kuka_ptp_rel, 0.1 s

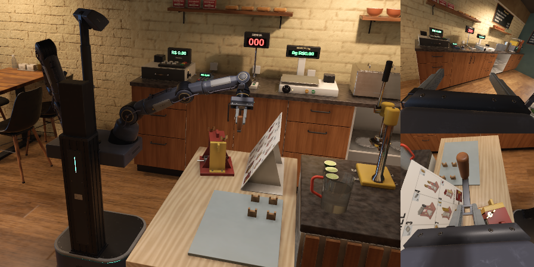R joints 92 44 25 11 116 -101 78, -72 -819 274, -64 -5 -76, -8 100 0, 23. L joints 47 -17 -2 150 84 73 39, 326 203 267, 82 -57 -7, -56 -82 11, 110. Torso joints 481. Base. Camera -1825 -1023 886, 91 21 -36, 23 -97 3

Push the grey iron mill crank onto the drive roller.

R: PTP_REL {A1 1.15, A2 -1.92, A3 0.87, A4 3.90, A5 0.85, A6 1.08, A7 0.61}
R: GRIP(0.0)
L: PTP_REL {A1 0.03, A2 0.08, A3 -0.05, A4 -0.01, A5 -0.03, A6 0.05, A7 -0.07}
